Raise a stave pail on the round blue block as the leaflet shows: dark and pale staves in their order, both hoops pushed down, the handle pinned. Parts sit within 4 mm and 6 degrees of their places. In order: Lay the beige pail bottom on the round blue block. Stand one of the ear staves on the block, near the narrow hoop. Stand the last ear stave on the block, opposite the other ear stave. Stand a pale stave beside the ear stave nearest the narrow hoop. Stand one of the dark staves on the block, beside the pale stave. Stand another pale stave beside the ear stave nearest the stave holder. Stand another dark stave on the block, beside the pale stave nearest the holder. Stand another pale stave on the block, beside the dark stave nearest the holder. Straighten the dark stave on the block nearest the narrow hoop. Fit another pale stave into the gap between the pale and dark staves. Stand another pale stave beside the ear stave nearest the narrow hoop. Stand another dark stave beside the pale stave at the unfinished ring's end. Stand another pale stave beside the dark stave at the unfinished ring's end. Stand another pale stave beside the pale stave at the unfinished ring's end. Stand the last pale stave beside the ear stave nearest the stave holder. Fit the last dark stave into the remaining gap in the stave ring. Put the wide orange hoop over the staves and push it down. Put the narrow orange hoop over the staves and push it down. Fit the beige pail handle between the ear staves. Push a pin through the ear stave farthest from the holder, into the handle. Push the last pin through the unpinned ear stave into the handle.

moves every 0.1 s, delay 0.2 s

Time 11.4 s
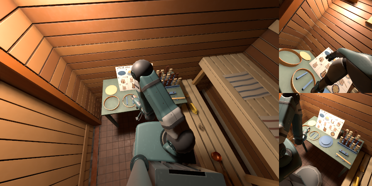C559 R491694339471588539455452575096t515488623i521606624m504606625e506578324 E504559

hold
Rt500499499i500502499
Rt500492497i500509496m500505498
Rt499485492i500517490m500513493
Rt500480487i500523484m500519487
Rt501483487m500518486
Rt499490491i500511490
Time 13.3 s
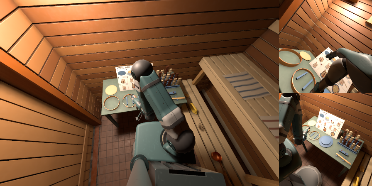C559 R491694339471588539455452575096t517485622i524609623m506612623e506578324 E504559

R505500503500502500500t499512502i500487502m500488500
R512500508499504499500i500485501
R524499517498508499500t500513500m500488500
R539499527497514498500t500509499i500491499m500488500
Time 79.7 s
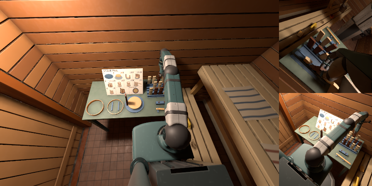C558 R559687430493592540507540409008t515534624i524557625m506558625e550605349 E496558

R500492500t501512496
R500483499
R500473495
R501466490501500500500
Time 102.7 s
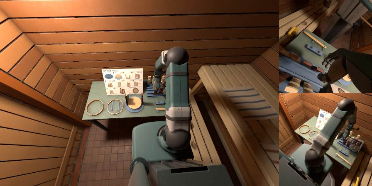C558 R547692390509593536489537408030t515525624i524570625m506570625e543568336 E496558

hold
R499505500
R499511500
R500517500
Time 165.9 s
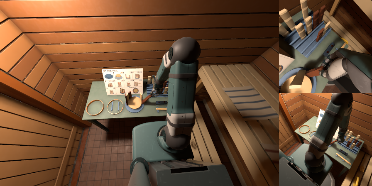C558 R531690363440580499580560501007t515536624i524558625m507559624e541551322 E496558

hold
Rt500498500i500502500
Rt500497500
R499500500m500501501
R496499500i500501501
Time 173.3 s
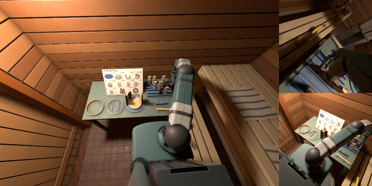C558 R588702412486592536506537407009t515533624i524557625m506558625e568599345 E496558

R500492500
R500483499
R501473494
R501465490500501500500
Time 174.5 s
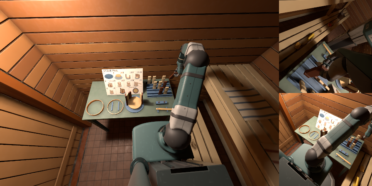C558 R587660407484592537508538408007t515535624i523557625m507558625e565569334 E496558

R459489494504461508500
R458497495505459508500
R457500495505458508500
R457501495504457507500
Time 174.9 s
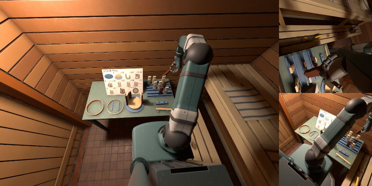C558 R571647404460587528545546423007t515535624i523557625m507558625e558558328 E496558

R456501496504457507500
R456500496504457507500
R455500496504456507500
R455501496503455506500
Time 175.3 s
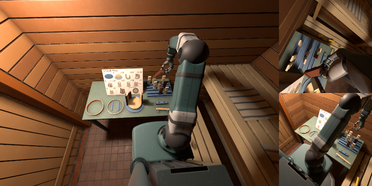C558 R551647401440580500576556467007t515535624i523557625m507558625e551554325 E496558

R455504496503455506500
R455509497503456505500
R459522497503459505500
R466536498502465504500
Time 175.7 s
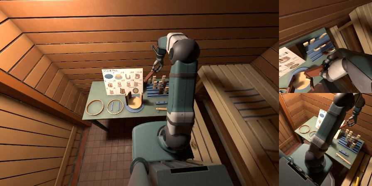C558 R530648398446576464573564523007t515535624i523557625m507558625e542554325 E496558

R479550501501476503500
R490559503501488501500
R498564503501496501500
R503564503
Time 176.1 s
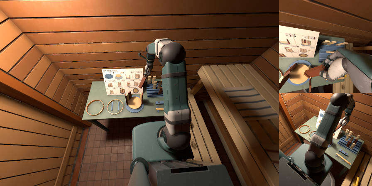C558 R515666396467574441546567558007t515535624i523557625m507558625e534564333 E496558

R504560503
R504554503
R503541502501502500500
R502526502
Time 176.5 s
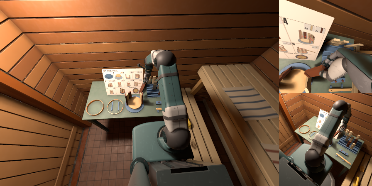C558 R515690397469574440545567560007t515535624i523557625m507558625e533576340 E496558

R501512501
R501503500
hold
hold
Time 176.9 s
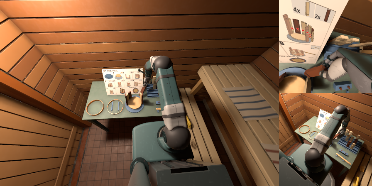C558 R516702398468574441545566559007t515535624i523557625m507558625e532585344 E496558

R498503496
R495506493
R495506494
R496506495m499494498
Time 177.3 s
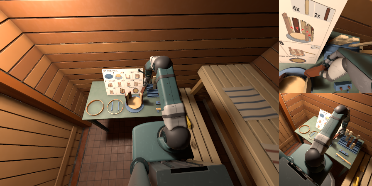C558 R516703397468574442546566559007t515535624i523557625m507558625e532585344 E496558

R497506497
R498505498500499500500t501508498i499495498m499496498
Rt500503499i500498499m500499499
R500501499t500499500i500501500m501502500
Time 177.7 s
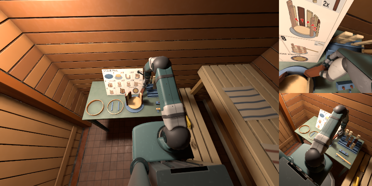C558 R514706395468575442546566559007t515535624i523557625m506557625e531585344 E496558

Rt500497500i500504500m501504500
Rt500497500
hold
R500499500t500501500
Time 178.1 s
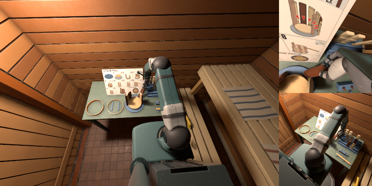C558 R514707395468575441545566560011t515533624i523558625m507559625e531586344 E496558

R498497497t500501500
R495496494
R493495492
R492494491i500502500m500501500
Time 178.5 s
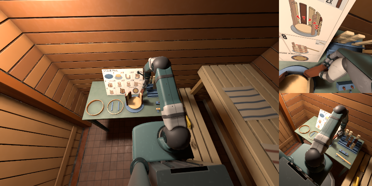C558 R513706394468575441545566560014t515532624i523561625m507561625e531585344 E496558

R491493488
R490493487
R490494487500500500500
R490496487
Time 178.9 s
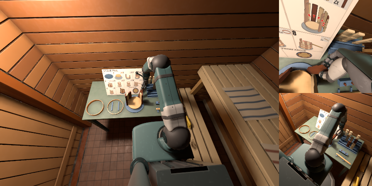C558 R510704390468575442545566560015t515532624i523562625m507562625e528581342 E496558

R491497487t500499500
R491498487m499501500
R492498488500500500500
R493499489
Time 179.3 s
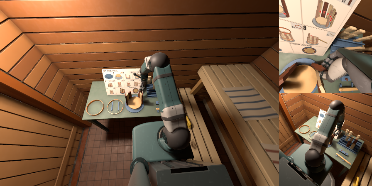C558 R505702383469575442546566560016t515532624i523563625m507562625e525575338 E496558

R494500491t501499500
R495500493t501494500i500506500m500505500
R497500495t501494500i501507500m500506500
Rt500494500i501507500
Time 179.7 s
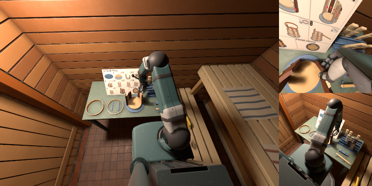C558 R502701379469575442546565560019t515530624i523563625m506564625e523574337 E496558

Rt500498500i500502500m500502500
Ri500499500
Rt500501500
R500500500500500500500m500499500
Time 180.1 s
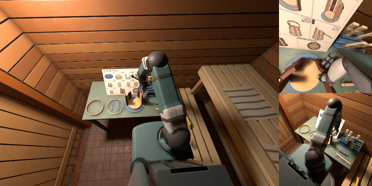C558 R501701378469575442546565560030t515524624i524569625m506569625e523573336 E496558

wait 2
R500492500
R500483500
R500470500
R501462500499501500500i500501500m500501500
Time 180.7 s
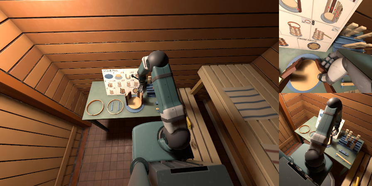C558 R501699378469575442546565560029t515525624i524569625m506568625e523572336 E496558

R506467504499506499500
R514479508500513499500
R526490516500525498500
R536497522500535497500
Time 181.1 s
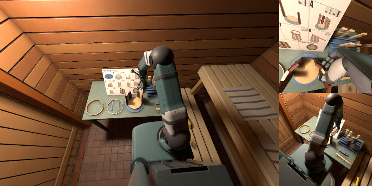C558 R503685379466575444550565557030t515525624i524569625m506569625e525564331 E496558

R541500525499540496500
R541500527499542496500
R540500526500542496500
R540500526500542496500
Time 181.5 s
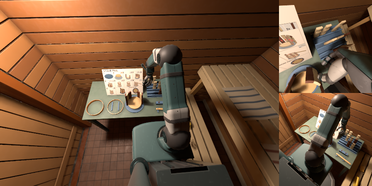C558 R518684390445577468575562522030t515525624i524569625m506569625e534563333 E496558

R540500526499541496500
R539500526499540495500
R538500527499539495500
R537500527499539495500
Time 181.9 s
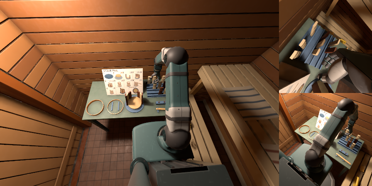C558 R536684403442581504577557471030t515525624i524569625m506569625e543568336 E496558

R537500527499538495500
R537500528499538495500
R537500528499538495500
R536501528500537495500
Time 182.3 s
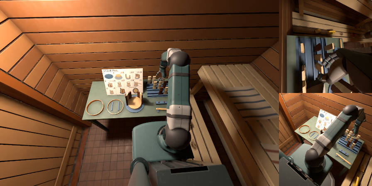C558 R553684416459585532552551431030t515525624i524569625m506569625e550576341 E496558

R531508525500532495500
R525515521499526496500
R515519513500516498500
R506519506501506499500
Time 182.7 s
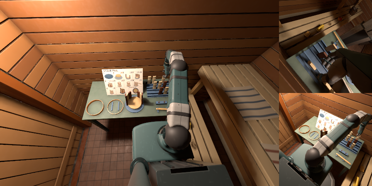C558 R570687429489588545510546412030t515525624i524569625m506569625e557598348 E496558

R501511501
R500503500500500500500
hold
hold
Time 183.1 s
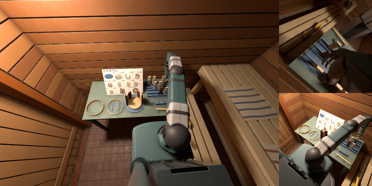C558 R572692431493588546506547412030t515525624i524569625m506569625e558604349 E496558

hold
hold
R500509500
R500519500
R500523500
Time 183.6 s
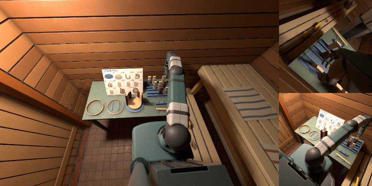C558 R572692431493588546506546412030t515525624i524569625m506569625e558605349 E496558

R500521500
R500513500
hold
hold
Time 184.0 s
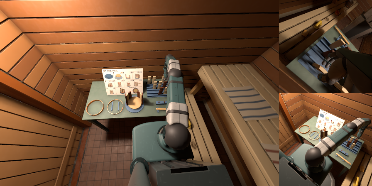C558 R572701431492589546506546412030t515525624i524569625m506569625e558612349 E496558

Rt500504500i500496500m500495500
hold
Ri500495500
Rt500503500i500495500m500495500
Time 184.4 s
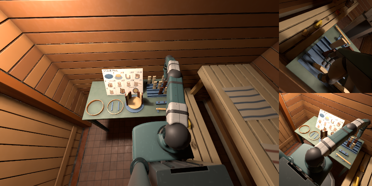C558 R572702431492588546506546412026t515526624i524568625m506567625e558613349 E496558

Rt500503500i500495500m500495500
Rt500503500i500495500
Rt500503500i500495500m500495500
Rt499503500i500495500m500495500
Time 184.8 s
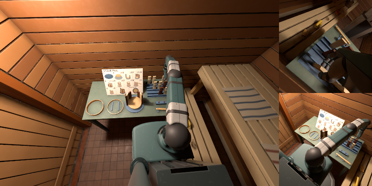C558 R572702431492588546506546412015t516530624i524561625m506561625e558613349 E496558

Rt499499500i499500500m500495500
Rt500504499i499498499m500499499
Rt501510497i499497498m500498498
Rt502515496i499494498m500496497
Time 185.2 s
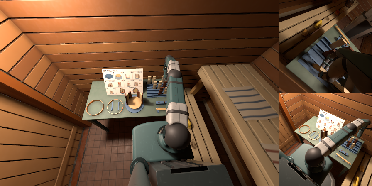C558 R572702431492589546506546412014t515530624i524559625m506558626e558613349 E496558

Rt501512496
Rt501511497i499494498m500494497
hold
Rm499493497
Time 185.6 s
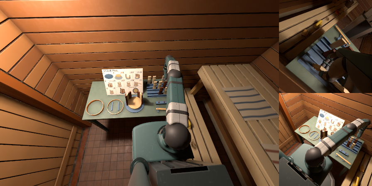C558 R572702431492589546506546411010t516533624i524558625m506559625e558613349 E496558

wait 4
R501500501
hold
hold
hold
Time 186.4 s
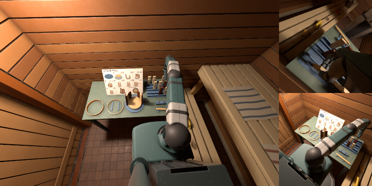C558 R572702431492589546506546411010t515533624i524558625m506559625e558613349 E496558

R500492501
R500483500
R500474495
R501467491
R501458489
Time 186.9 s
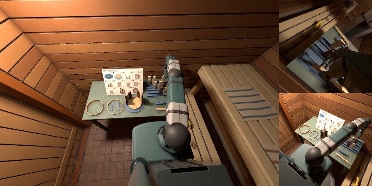C558 R572699431492589546506546411011t515533624i524558625m506559625e558610349 E496558

R501451489500501500500
R501444493
R500440497
R498439499500498500500
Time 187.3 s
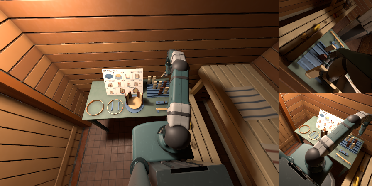C558 R573681427493588547505547412007t516535623i524557625m506557624e558589345 E496558

R495442498500494501500
R485456493501483502500
R475472490504472503500
R468487487505464504500
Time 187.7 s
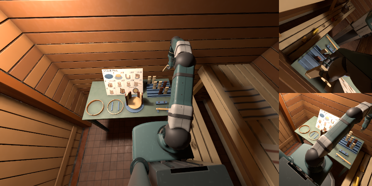C558 R571652425489588547511548413007t516535624i524557625m506557624e555572338 E496558

R465496485505460503500
R464500485505458503500
R463500486505457502500
R463500487505457502500
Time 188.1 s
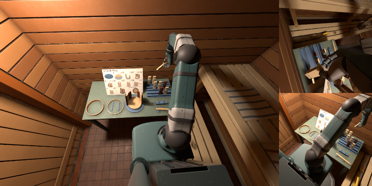C558 R557647420463584541547554430007t516535624i524557625m506557624e551562332 E496558

R462500487504457501500
R462500487504457501500
R461499487505456500500
R460499487505455500500
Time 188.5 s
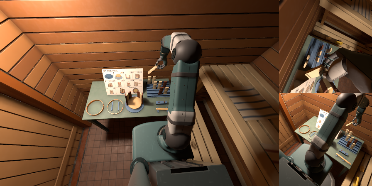C558 R540647413442580515577560477007t516535624i524557625m506557624e546554326 E496558

R460499487505455499500
R459500487505455498500
R458500487505454498500t500510497i499494499
R457500486506454497500
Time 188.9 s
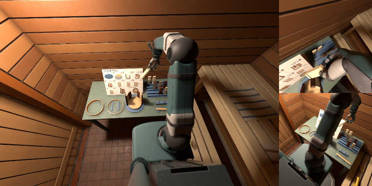C558 R522647405444581480573559535007t516535624i524557625m506557624e539551322 E496558

R458503486506455497500
R464517489505462497500
R473533493503472498500
R486549499502485499500
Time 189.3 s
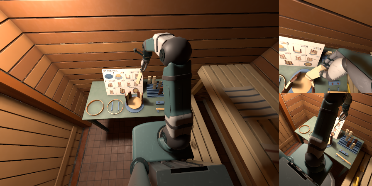C558 R505648398471585457534551579007t516535624i524557625m506557624e532549319 E496558

R495558503501495500500
R500562504
R501562504
R501558504
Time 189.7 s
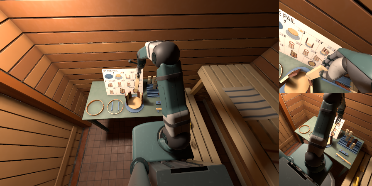C558 R498671397486587453512548587007t515534624i524557625m506557624e526561329 E496558

R502552503
R502538503
R502524502
R501511501
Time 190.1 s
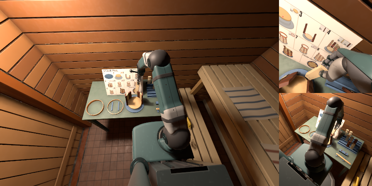C558 R499693399486587453512549587007t515534624i524557625m506557624e524572336 E496558

hold
R501500500501501500500
hold
hold
